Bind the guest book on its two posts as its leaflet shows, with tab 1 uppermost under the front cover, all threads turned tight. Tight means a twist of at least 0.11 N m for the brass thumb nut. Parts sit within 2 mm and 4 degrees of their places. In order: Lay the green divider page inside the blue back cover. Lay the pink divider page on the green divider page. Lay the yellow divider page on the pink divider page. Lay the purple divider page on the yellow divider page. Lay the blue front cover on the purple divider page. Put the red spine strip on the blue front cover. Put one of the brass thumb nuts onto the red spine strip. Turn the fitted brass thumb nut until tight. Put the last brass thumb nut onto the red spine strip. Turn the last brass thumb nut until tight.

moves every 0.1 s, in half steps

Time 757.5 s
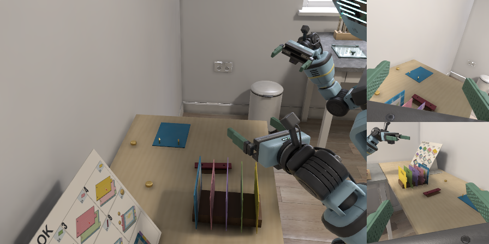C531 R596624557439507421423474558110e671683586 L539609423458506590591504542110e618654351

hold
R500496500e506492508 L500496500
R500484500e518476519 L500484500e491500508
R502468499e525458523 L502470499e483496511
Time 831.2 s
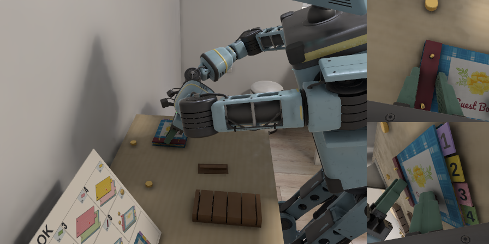C531 R495682539474557422518582554000e575620610 L483681515451587508516499599033e510610437

hold
hold
L498492501498502501500
L498482501
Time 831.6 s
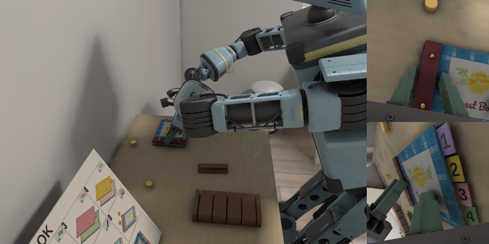C531 R495682539474557422518582554000e575620610 L483680515451587508517500599036e509610437

L497466500497506500500
L492450499493512501500
L474448501493520501514
L453464503496524498500e493468485
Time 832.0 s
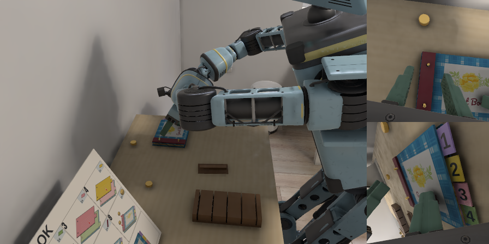C531 R495682539473557422518582554000e575620610 L479670515452587511528504596049e508604436

L430482504500526497500e493480482
L414494504503528497500e496496483
L407502505506528498500e498506488
L407502505506528498500
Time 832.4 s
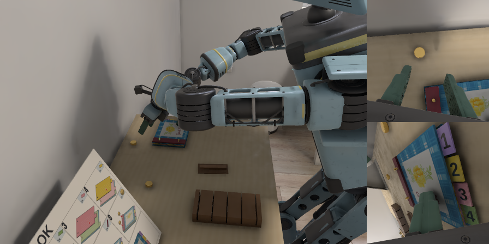C531 R495682539474557422518582554000e575620610 L461669516457587522547501588050e507602433

L423514505504526499500
L449530504503520500500
L476540502501512502500
L491536502
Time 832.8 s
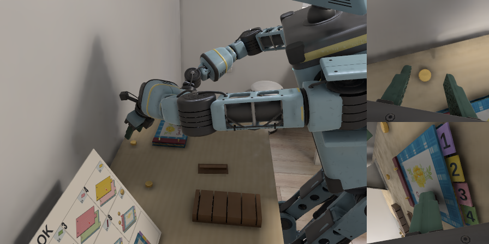C531 R495682539474557422518582554000e575620610 L451674516460587529557499582050e508607435

L497524500
hold
hold
hold
L498510501
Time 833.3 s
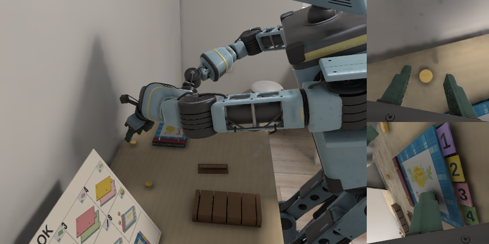C531 R495682539474557422518582554000e575620610 L451677516460587529557499582050e509609435

L498520501498500501500
L500528500
L501528502
L500524500
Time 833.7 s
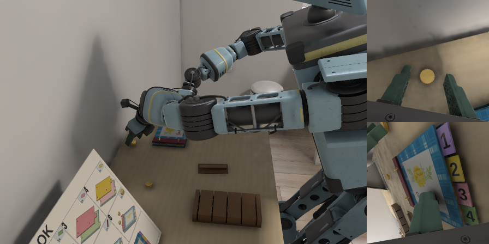C531 R495682539474557422518582554000e575620610 L451681516459587528557500582050e510611437

L498514501
L498506501
L500502500500498500500
hold
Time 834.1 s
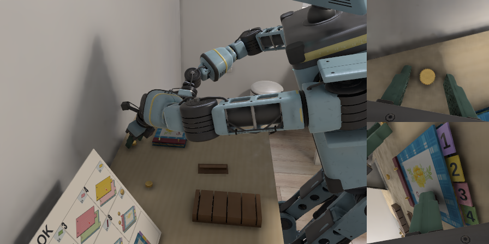C531 R495682539474557422518582554000e575620610 L451684516459587528557500582050e510613437

hold
L498502501500500500460
L498502501500500500460
L500500500500500500460
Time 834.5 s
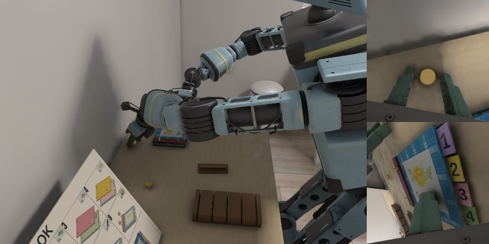C531 R495682539473557422518582554000e575620610 L451684516459587528557500582033e510613437

L500500500500500500467
hold
hold
L500498500
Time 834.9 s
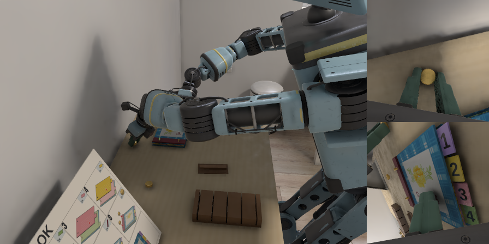C531 R495682539474557422518582554000e575620610 L451684516459587528557500582021e510613437

L500488500
L500472500
L503450500
L513436500
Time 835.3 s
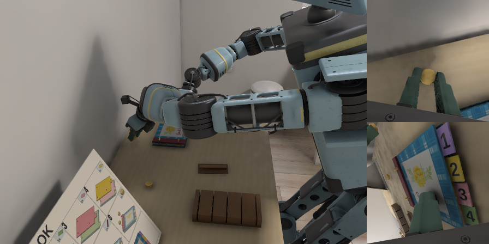C531 R495682539474557422518582554000e575620610 L452676516459587528557500583021e509609435

L541446497
L569466492
L590480489
L598490489e493482467
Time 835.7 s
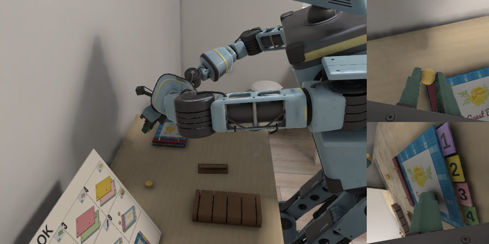C531 R495682539474557422518582554000e575620610 L468668515459586528557500582021e507603427

L590504489e496490477
L570516493
L539526496
L513530500
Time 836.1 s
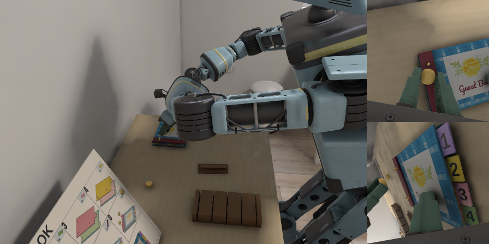C531 R495682539473557422518582554000e575620610 L480672513459587528557500582021e506603424

L501520502
L498508501
hold
hold
L497500503
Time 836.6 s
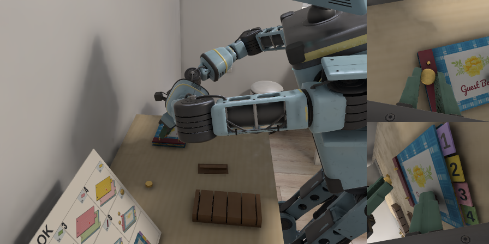C531 R495682539473557422518582554000e575620610 L480674513459587528557500582021e506605424

L492502506
L486504509
L482504513
L480506514
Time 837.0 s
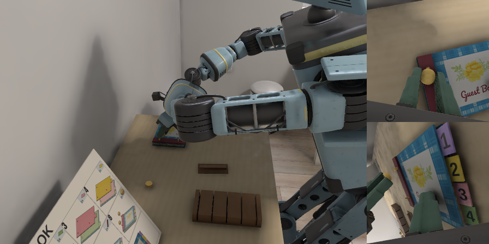C531 R495682539473557422518582554000e575620610 L478674515459587528557500582021e507605426

L485508513
L491510508
L497512503
L500514500
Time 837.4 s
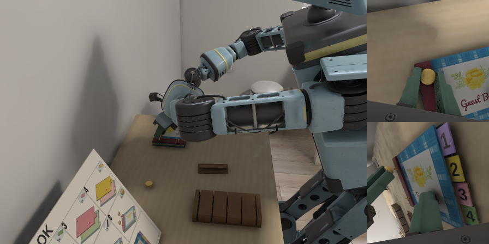C531 R495682539473557422518582554000e575620610 L475676517459587528557500582021e507607428

L500512500
L498508501
L498506501
hold
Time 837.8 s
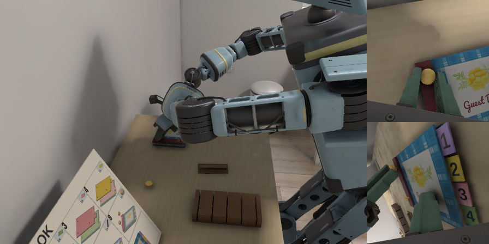C531 R495681540473557422518582554000e575620610 L475678517459587528557500582021e507608429

hold
L500502500500500500515
hold
hold
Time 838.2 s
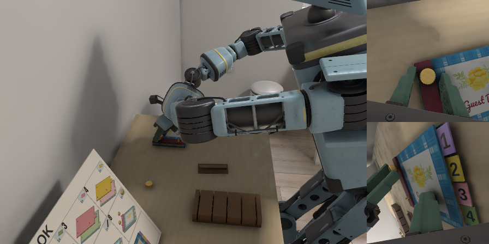C531 R495682540473557422518582554000e575620610 L475678517459587528557500582036e507608429

hold
hold
L498500501497500497500
L498502501494500490500
L498502501487500482500
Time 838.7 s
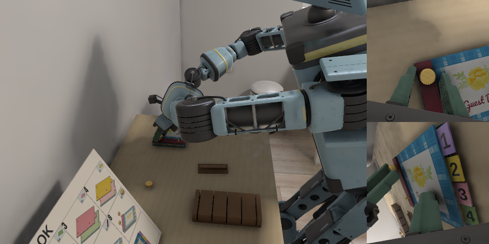C531 R495682540473557422518582554000e575620610 L475678517462589526557500582036e508608430

L499502498484500477500
L500500500482500476500
L500502500481500474500
L500500500480500473500
